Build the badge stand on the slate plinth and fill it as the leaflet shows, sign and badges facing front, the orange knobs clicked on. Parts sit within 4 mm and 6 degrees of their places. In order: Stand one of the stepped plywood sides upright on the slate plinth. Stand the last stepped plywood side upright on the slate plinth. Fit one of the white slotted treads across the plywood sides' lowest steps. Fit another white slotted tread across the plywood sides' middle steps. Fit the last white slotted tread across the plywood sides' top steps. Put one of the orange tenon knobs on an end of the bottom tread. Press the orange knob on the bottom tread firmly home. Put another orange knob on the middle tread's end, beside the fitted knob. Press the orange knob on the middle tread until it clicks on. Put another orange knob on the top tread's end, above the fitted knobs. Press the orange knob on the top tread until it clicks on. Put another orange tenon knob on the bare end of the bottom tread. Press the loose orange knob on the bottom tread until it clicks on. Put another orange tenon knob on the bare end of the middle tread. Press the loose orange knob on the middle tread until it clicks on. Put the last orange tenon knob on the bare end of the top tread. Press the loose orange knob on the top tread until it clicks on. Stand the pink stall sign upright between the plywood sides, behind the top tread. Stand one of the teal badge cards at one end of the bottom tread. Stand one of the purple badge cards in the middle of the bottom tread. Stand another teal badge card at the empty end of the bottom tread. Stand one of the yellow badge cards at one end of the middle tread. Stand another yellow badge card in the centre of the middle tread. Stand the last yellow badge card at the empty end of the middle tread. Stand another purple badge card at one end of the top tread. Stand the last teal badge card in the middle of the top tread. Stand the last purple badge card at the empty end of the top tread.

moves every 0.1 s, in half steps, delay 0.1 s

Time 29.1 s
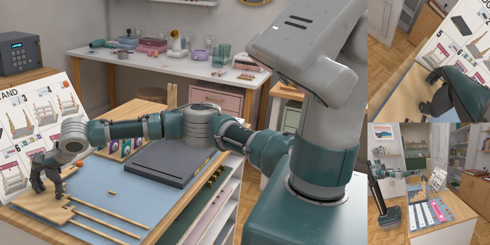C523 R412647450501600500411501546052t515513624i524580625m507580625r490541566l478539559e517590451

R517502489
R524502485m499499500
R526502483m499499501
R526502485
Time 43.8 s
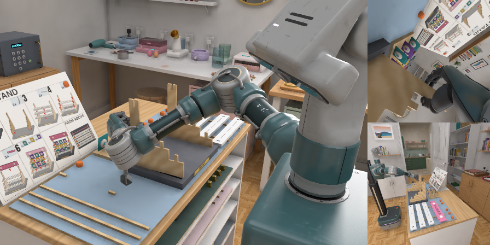C523 R466611494546500589411505546029t516526624i524569625m507570625r489543556l478541551e535570460

R494500501505500505500
R497502497505500505500
R503504495503500505500
R507506495501500504500
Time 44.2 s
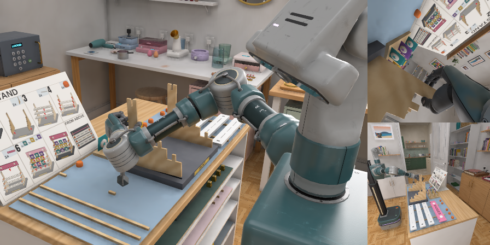C523 R465612494546500589411499546029t514526624i524569625m507570625r489543556l478541551e534571459

R507506495503500505500
R508506494
R506508493t505535485m498481492
R505506495
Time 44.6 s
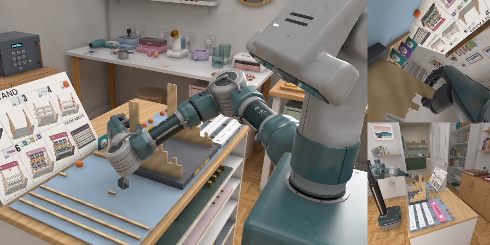C523 R467614494546500589411496546029t514526624i524569625m507570625r489543556l478541551e535572460

R505504495
R503502497
hold
R500498498
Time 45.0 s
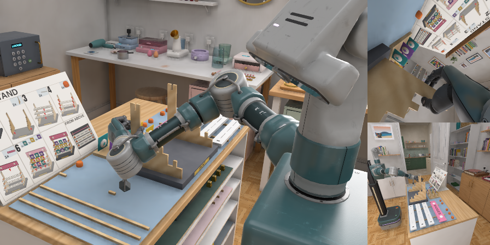C523 R467615493546499589411496546029t514526624i524569625m506570625r489543556l478541551e535573460

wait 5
Rt503524493i498488497m500488496
Rt501506499i500497499m500497499
Rt500499500i500501500m500501500
Rt500499500i500502500m500501500
Rt500499500i500502500m500502500
Rt500498500i500502500m500502500
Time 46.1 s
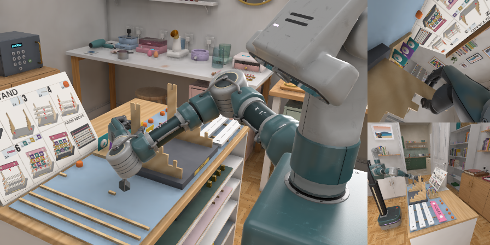C523 R467615493546500589411497546034t514523624i524571625m506572625r489543556l478541551e535573460

Rt500492500i500506500m500507500r500499502l500499501
Rt501492500r501496503l501497503
Rt501495500m500503500r500499505l501498505
Rr500499504
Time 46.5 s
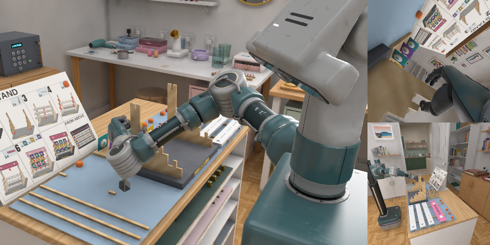C523 R467615493546500589411497546047t515516624i524577625m506578625r490540559l478539554e535573460

R499496496r500501505
R498492491r500499505l500501503
R495482485
R491468475r500500502l500500502
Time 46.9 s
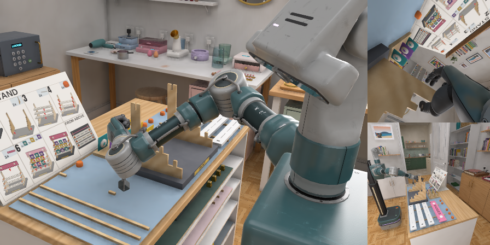C523 R466613492546499589411497546047t515516624i524577625m506577625r490540565l478540558e534572459

R489454469498500502500r500500501l500500501
R492440461488500506500l501500501
R501428459482500508500l501500501
R513424470477500511500e532460503
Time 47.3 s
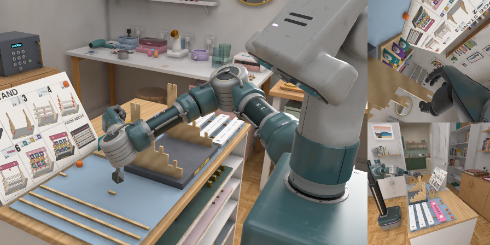C523 R465601485545508589411497546047t515516624i524577625m506577625r490540566l479540559e536567459

R524422483475500513500
R534418495475500513500
R538420505475500513500
R536430506479500512500
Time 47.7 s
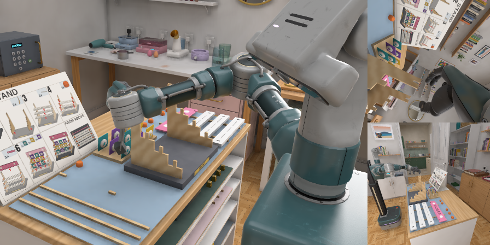C523 R471585484544529585411498546047t515516624i524577625m506577625r490540566l479540559e548560461

R528446502484500509500
R518464500491500504500
R511480496
R505492495
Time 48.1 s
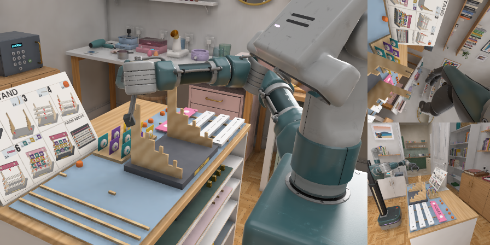C523 R476577484542538583411498546047t515516624i524577625m506577625r490540566l479540559e554558462

hold
R500498498
hold
hold
R501498496 B500497500
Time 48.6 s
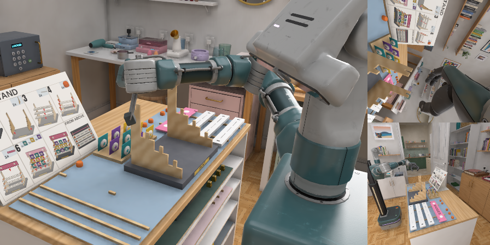C523 R476577484542537583411498546047t515516624i524577625m506577625r490540566l479540559e554558462

B501491500
B501485500
B502480500
B502475500
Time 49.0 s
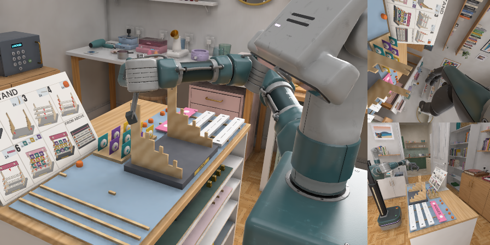C523 R477577488542537583411498546047t515516624i524577625m506577625r490540566l479540559e557558467

B502470500
B502466500
B503463500
B503459500
